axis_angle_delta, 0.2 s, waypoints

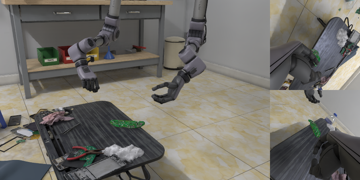R 365 -252 355, 2 1 -100, 52 85 2, 3, tips 16 33 108, 22 59 109, 5 44 74, -11 40 66, -27 38 60. L 428 97 420, 50 -86 -2, -16 -11 98, 19, tips 15 -30 124, 22 -64 125, 5 -64 125, -12 -64 122, -32 -65 109. Base. Camera 1411 348 795, -89 -31 -34, -33 94 1

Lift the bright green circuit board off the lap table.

right position: 3.8 4.3 0.2; rotation: 0.12 0.05 0.99 4.0; gripper: 0.3; thumb: 0.0 0.1 -0.1; index: 0.0 0.0 0.0; middle: 0.0 0.0 -0.1; ring: 0.0 0.0 0.0; little: 0.0 0.0 -0.1
left position: -0.2 0.0 -5.0; rotation: 0.48 0.75 0.46 0.2; gripper: 1.9; thumb: 0.0 0.0 0.0; index: 0.0 0.0 0.0; middle: 0.0 0.1 -0.1; ring: 0.0 0.0 0.0; little: 0.0 0.0 0.0
base: 0.0 0.0 0.0
